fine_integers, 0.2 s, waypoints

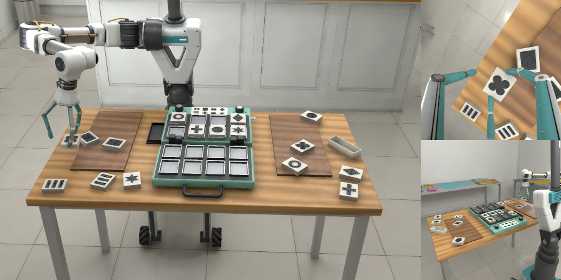R 600 -349 85, 3 -20 -98, -8 98 -20, 80, tips 0 -45 200, 41 23 199, -41 23 199. Base. Camera 2008 232 976, -85 -4 -53, -5 100 0
59956,-34921,8489,-1355,31030,-3187,7964,0,-4528,19975,4054,2303,19933,-4071,2299,19942,0,0,0

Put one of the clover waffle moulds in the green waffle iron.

57660,-29540,10394,-1240,31098,-3267,6464,0,-4549,19977,3410,2137,19897,-3366,2145,19952,-6,-5,-2
